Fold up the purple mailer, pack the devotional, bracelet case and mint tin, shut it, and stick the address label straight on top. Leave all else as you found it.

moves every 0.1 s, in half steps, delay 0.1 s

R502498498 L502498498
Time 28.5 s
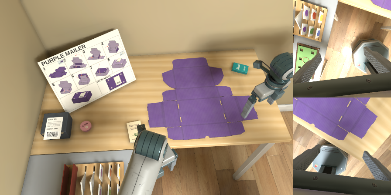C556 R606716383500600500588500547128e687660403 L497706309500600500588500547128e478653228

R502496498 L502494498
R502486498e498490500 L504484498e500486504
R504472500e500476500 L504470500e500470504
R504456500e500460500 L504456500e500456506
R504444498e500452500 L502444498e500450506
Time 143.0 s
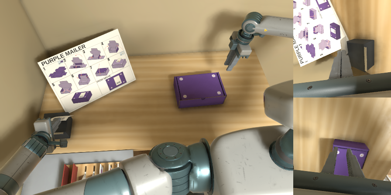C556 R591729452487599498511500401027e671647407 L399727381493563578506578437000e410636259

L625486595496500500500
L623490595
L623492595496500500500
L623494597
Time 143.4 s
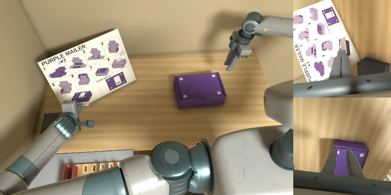C556 R591729452487599498511500401027e671647407 L421725399493565576506576436000e406647272

L623496597496500500500
L623496597
L625496595496498500500
L629498587e510520674
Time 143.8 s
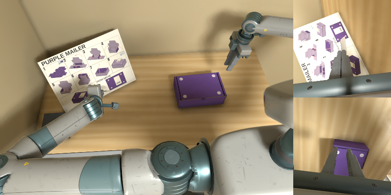C556 R591729452487599498511500401027e671647407 L443725417493566574506575434000e403651300

L635496579e522514675
L640496567e536514671
L644496559e550518670
L646496551e562524664
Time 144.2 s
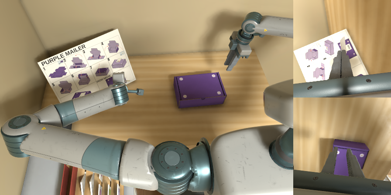C556 R591729452487599498511500401027e671647407 L464725429493567574507574433000e406653323

L648498546500498500500e574524663
L651498532502498500500e586528655
L655498518e597530648
L658496506504500500500e607532638
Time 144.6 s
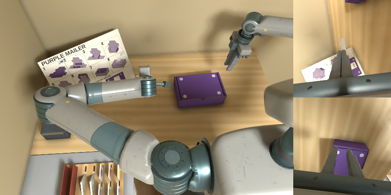C556 R591729452487599498511500401027e671647407 L494725437492566574507575434000e423659358

L658496500504500500500e619536630
L656498498506500500500e632540621
L656500496e644540611
L656498496506498500500e650538602
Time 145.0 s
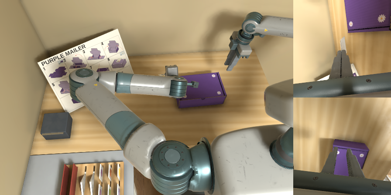C556 R591729452487599498511500401027e671647407 L522725437491564576507577436000e445665381

L656498492e657538588
L652498492506498500500e657536574
R496498496 L644500493e650530558
R480504493500500496500 L626506497504500500500
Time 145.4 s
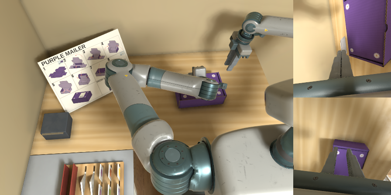C556 R591729452486599498511500401027e671647407 L550725437490562578508578438000e473672395

R462510491502500494500 L600512500
R450516490502500490500 L560518500
R446516490502500490500 L524524499
R446516488500500490500 L504532488
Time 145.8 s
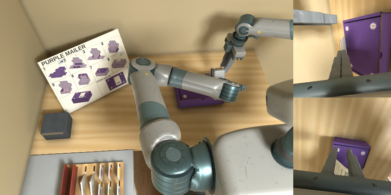C556 R584732450491600499511500401027e662648410 L564728437490562578508579439000e488676398

R446516488500500490500 L501538478
R448516488502500490500 L503544470
R448516488502498492500 L503548468
R450520486502498492500 L503546474e506526492
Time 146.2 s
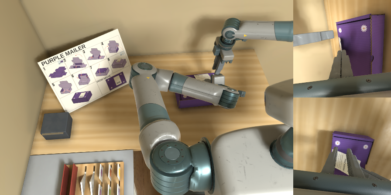C556 R575735449497600500512500401027e651649413 L564736433490561578508579439000e489682397

R453524484500500494500 L501542480e506522492
R459528482500500496500 L500534488
R463532483 L500528490
R465534481 L500520492
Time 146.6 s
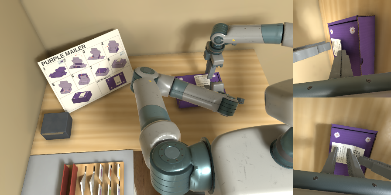C556 R567740446500600499512499401027e643651415 L564743430490561578508579439000e490686395

R467536479 L500512494
R479538483 L500506496
R490536492
R498530498 L498504498498500500500
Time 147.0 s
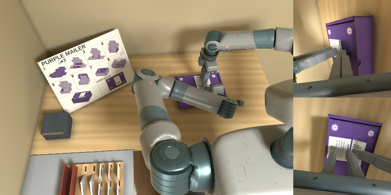C556 R562747443500600500512500401027e639656415 L564744430490561579508580440000e490687395

R500522500
hold
hold
L500504498496500500510
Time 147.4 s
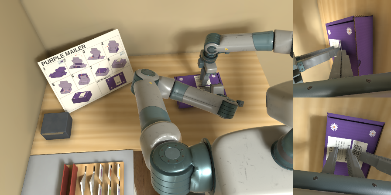C556 R562748444500600500512500401026e638657415 L564744430490560579507580440000e490687395

R500514498 L500504498496500500509
hold
hold
L500496498
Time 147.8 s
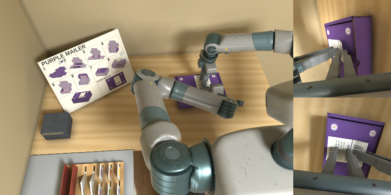C556 R562748444500600501512501401026e638657415 L564745430490562578507579439008e490687395

L500490490
L501484480500500500508
L503480462
L504476446498500498510
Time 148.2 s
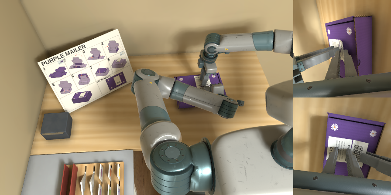C556 R562748443500600500512500401023e638657415 L564744429489561578507579439015e490687395

L493468432488502496500
R502512506 L471456429474502495500
R502498498 L426458457462500495500e402456492
R502484494 L395462474452500494500e363438481
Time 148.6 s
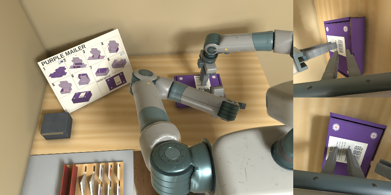C556 R562748443500600500512500401027e638657415 L559738418491571570509571430022e484685394

R505478476 L372464487450496488500e331430460
R505478460 L364464491453492482516
R506498458 L358464495455488478500
R505516470 L358464497457486478529
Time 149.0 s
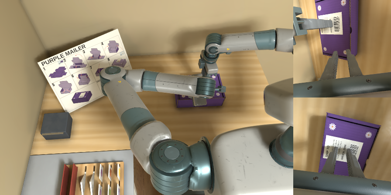C556 R563746439500600500512500401027e641655415 L536732416497589546517546413038e453673385

R503528486 L358466501457486478500
R502526494 L368470501461486481516
R502516498 L410478501473490485500
L458488498
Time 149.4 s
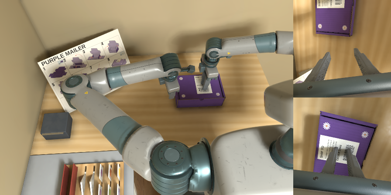C556 R563748437500600500512500401027e641656414 L512726416506597524529521407071e431665368

hold
hold
hold
hold
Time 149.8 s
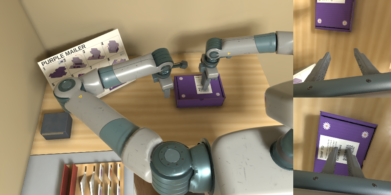C556 R563748437500600501512501401026e641656414 L511726416506597522529519406071e430664366

hold
hold
R502516498498500500500 L500500500
L498502502
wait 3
